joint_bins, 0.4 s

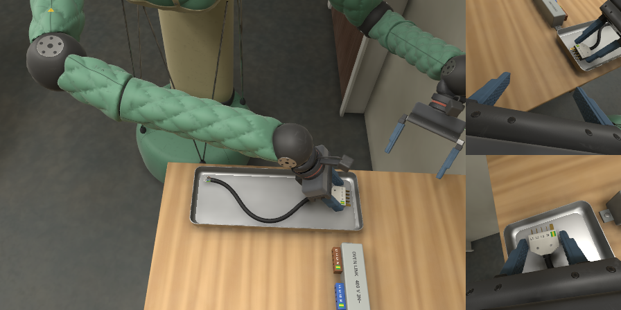R joints 78 -16 -98 72 -96 45 -7, 605 565 22, -5 60 -80, 100 8 0, 56. L joints -24 40 49 116 78 -78 143, 509 718 74, 69 -26 -68, -40 -91 -6, 110. Torso joints 629. Camera 1120 443 886, -54 -13 -83, -23 97 0

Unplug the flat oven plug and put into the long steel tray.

137 133 134 139 131 134 134 166 128 128 128 128 128 128 128 255 128
